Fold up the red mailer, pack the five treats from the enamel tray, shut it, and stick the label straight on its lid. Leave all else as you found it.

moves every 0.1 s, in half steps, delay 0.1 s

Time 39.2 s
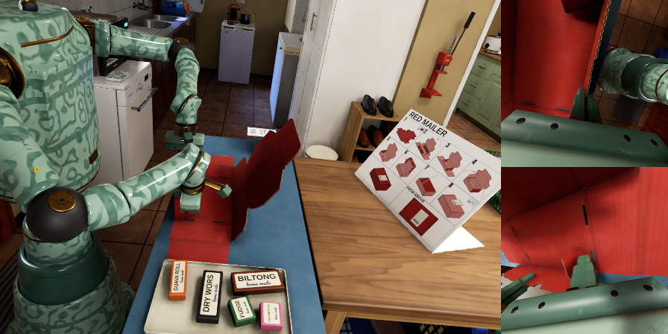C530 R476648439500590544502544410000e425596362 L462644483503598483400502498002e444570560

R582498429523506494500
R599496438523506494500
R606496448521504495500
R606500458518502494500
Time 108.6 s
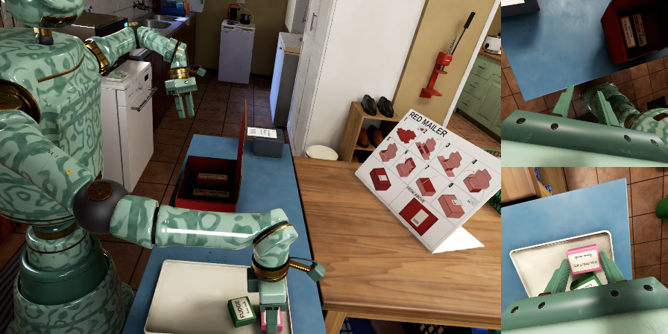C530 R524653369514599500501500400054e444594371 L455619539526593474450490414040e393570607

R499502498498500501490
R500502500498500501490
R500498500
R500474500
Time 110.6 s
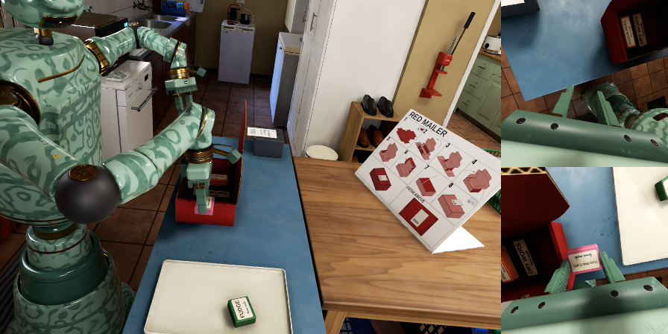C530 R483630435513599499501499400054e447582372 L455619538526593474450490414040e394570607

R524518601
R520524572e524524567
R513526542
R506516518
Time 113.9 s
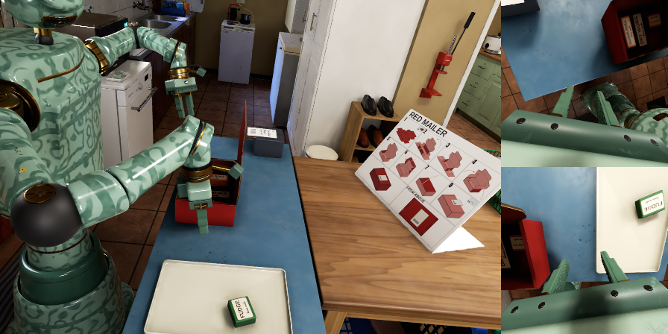C530 R485631404512599503526500403059e428586350 L455619539526593474450490414040e393570607

R544512397500432503500
R549512425500410500500
R552512445500400500500
R550512456500400500500
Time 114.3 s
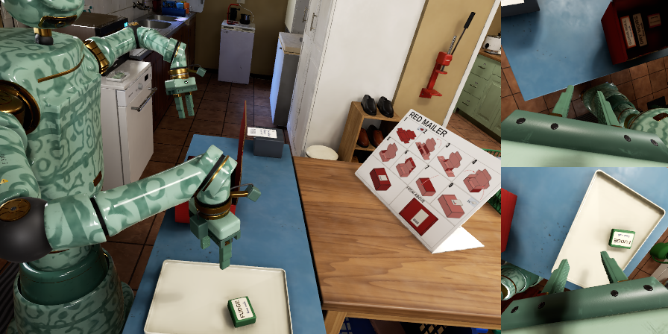C530 R496634385506599510578501437059e427590350 L455619539526593474450490414040e393570607

R548512460500400497500
R547514459500400497500
R546520457502402499500
R544528458502410499500
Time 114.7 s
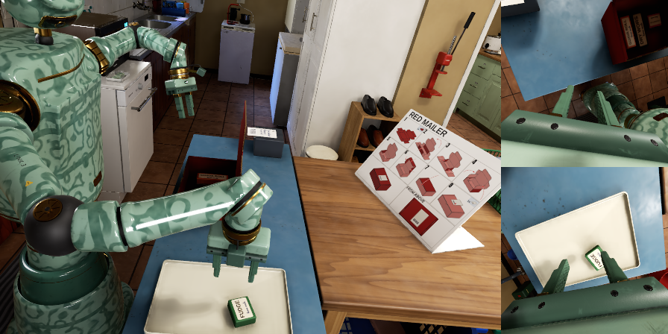C530 R506637376498599514600501508059e436593359 L455619538526593474450490414040e393570607

R527536468500444497500
R509538481498480497500
R500524490
hold
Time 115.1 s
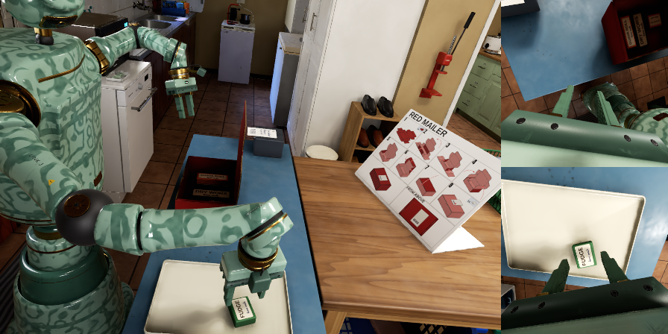C530 R509644371495599513594500533059e440595365 L455619538526593474450490414040e393570607

R500500500
hold
R500502500500500500500
R500512497500498500500
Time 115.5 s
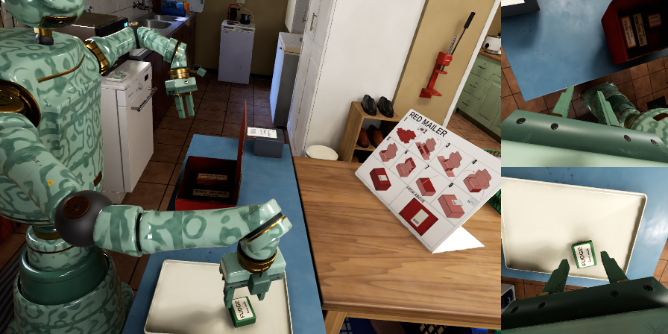C530 R510645371496599513594500533059e440596365 L455619539526593474450490414040e393570607

R500524497
R500534497500498500500
R499538498
R500530500
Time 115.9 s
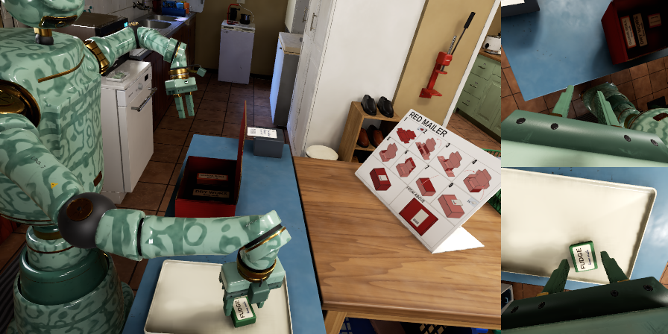C530 R510652370495599513594500534059e440598366 L455619539526593474450490414040e393570607

R500518500500500500460
R500508500500500500460
R500502500500500500460
R500500500499500498490
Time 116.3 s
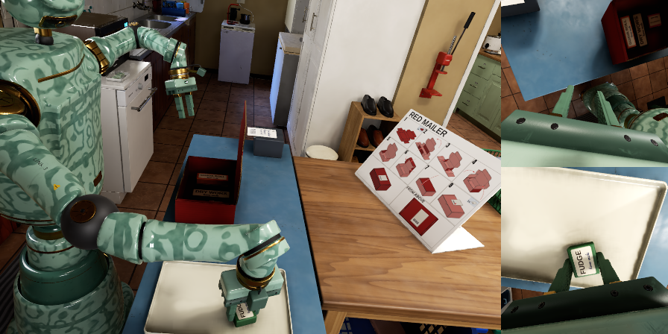C530 R510654370495599513594500535044e440599367 L455619539526593474450490414040e393570607

R500500500499500498490
R499500498500500500490
R499496498
R498474501
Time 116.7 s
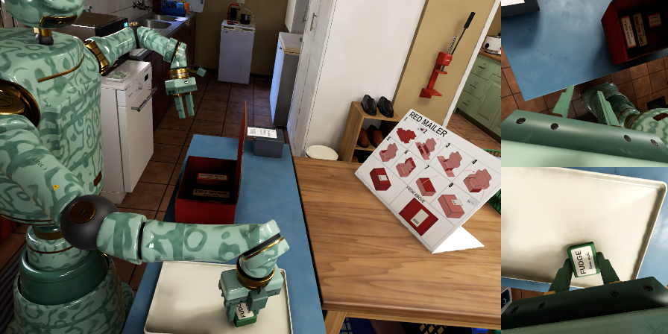C530 R510654370495599513594500535044e440599367 L455619539526593474450490414040e393570607

R496446505500506500500
R483434517500536500500
R467436533498566501500
R457454539498584501500
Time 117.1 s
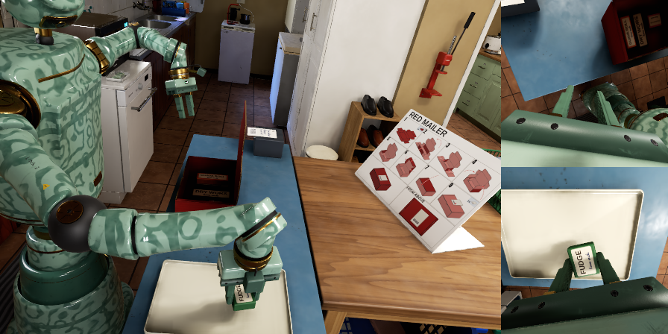C530 R507642374499599512600500509044e435596359 L455619539526593474450490414040e393570607

R454470543501592502500
R454480546501592502500
R454480546500592503500
R451480545500594503500
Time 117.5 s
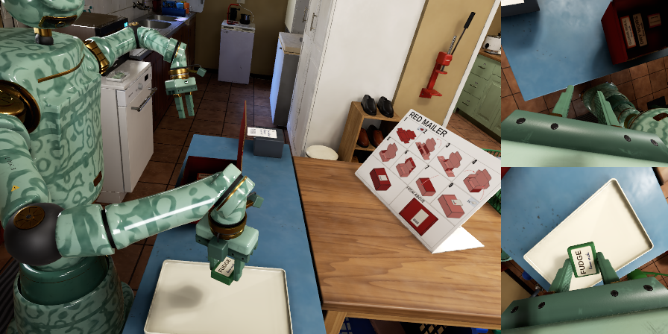C530 R497636383507599509582500442044e427593350 L455619538525593474450490414040e393570607

R452480550500594500500
R453482568500586500500
R454484590500572500500
R461486610500552497500
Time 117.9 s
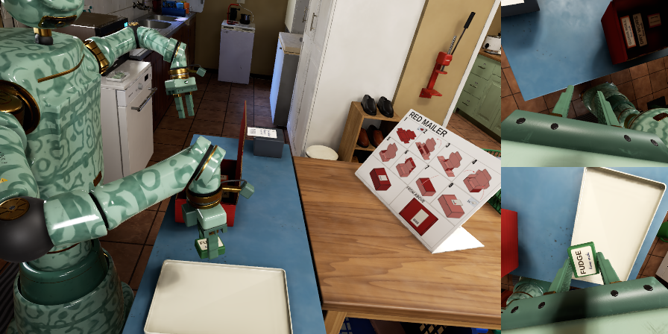C530 R486632398511599502531499405044e427588349 L455619538526593474450490414040e393570607

R466490621500534497500
R472492624500524497500
R475494626502518496500
R480496626503516498500
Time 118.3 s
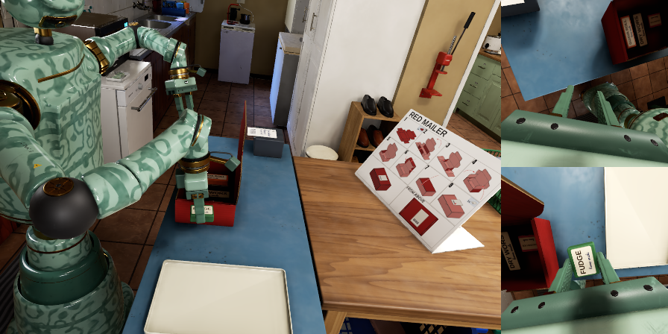C530 R480630425514599499510498401044e439584361 L455619538526593474450490414040e394570607

R483500623503514500500e559494588
R481510613503510500500e549502588
R477520598502506499500e536508577
R480524568
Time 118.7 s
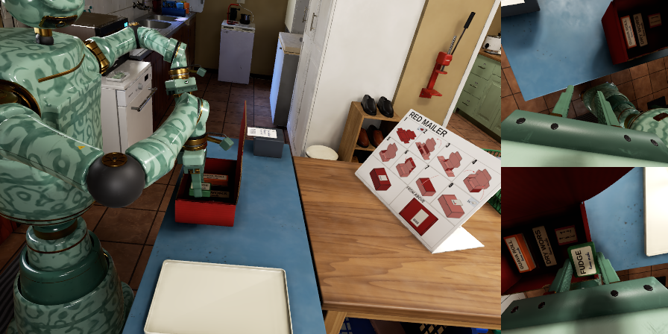C530 R476633450514599499501499400044e451584380 L455619539526593474450490414040e394570607

R484522539
R490514517
hold
hold
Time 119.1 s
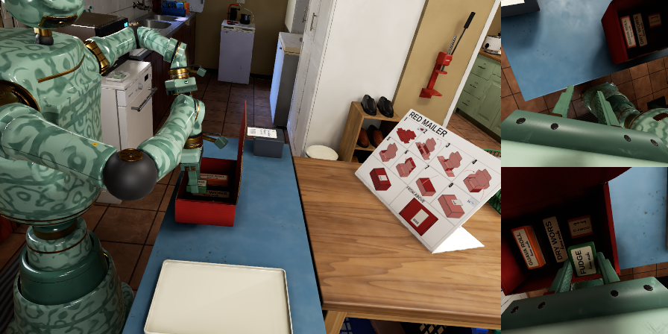C530 R474636455514599499501499400044e452586384 L455619539526593474450490414040e393570607

hold
R499516498
R499534498
R500552497
R499564496
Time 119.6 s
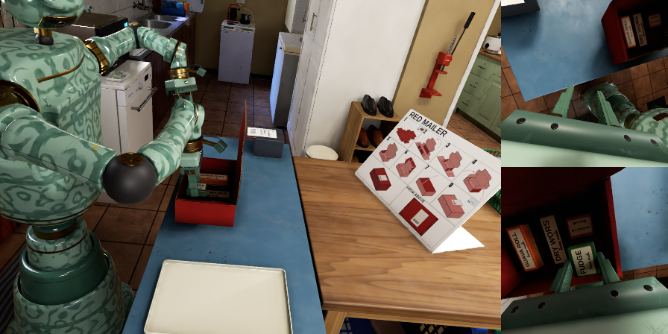C530 R474641455514599499501499400044e451591384 L455619539526593474450490414040e393570607

R498560497
R497548500
R497532500
R499518498502500499510
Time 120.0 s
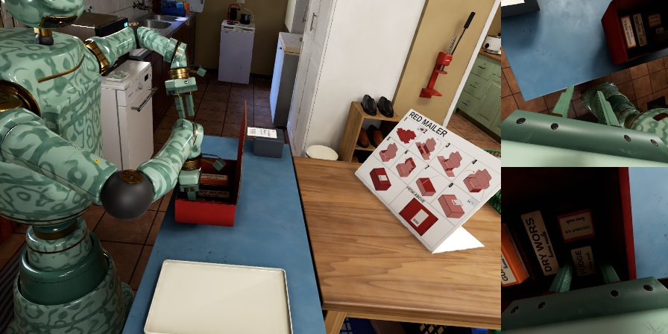C530 R474654455514599499501499400044e449598384 L455619539526593474450490414040e393570607

R499508498500500500508
hold
R502502499
R502502499
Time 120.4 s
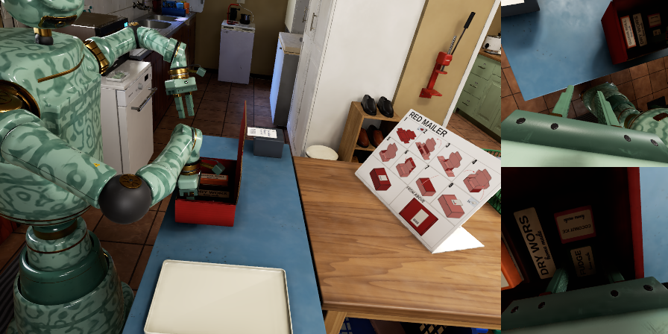C530 R473655455513599500501500400052e449599384 L455619539526593474450490414040e393570607

hold
R502498499
R502474499e503490498
R500442500499502498496
R498404501
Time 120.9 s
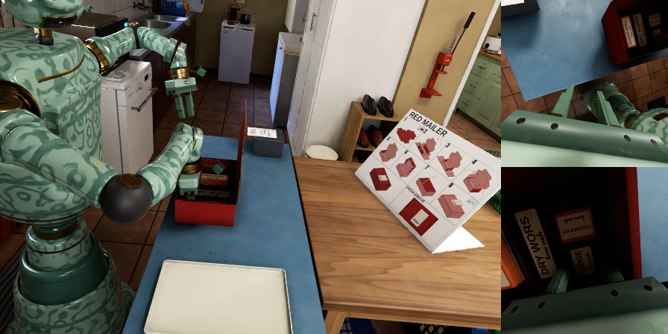C530 R474651455514599500501500400052e450595384 L455619539525593474450490414040e393570607

R497382500500500500496
R497396500
R496426501
R497460500
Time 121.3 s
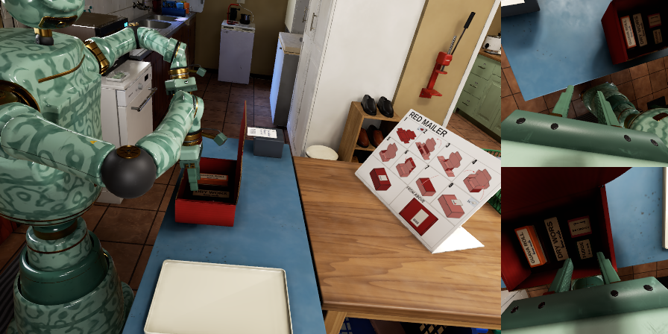C530 R473629455514599500501500400045e452579384 L455619539526593474450490414040e393570607

R500486500
hold
hold
hold
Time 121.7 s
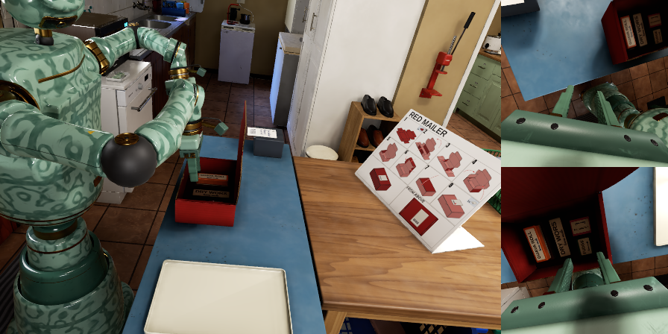C530 R473626455514599499501499400045e452578384 L455619539526593474450490414040e393570607

R497490500e496480498 L499490498e500496500
R497476500e493450497 L497478500e498490501
R499464498502500499500e489428498 L497466500e497480500
R499454498e487420499 L497454500e500474500
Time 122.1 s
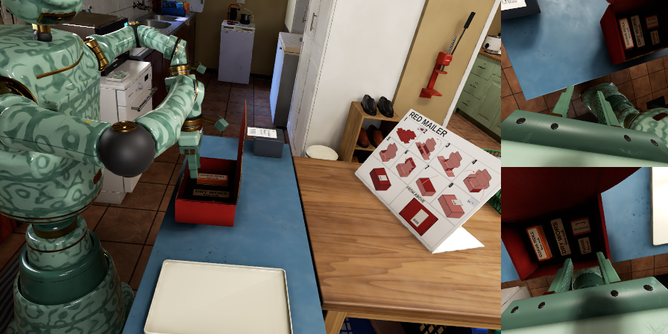C530 R473622455514599500501500400045e451568383 L455614538526593474450490414040e393568607

R500452500e488428504 L500454500e498472501
R498462501500500500500e490448503 L500464500e497474500
R500466500e490452503 L500466500e497472500
R499464498e490448503 L499462498e497468500
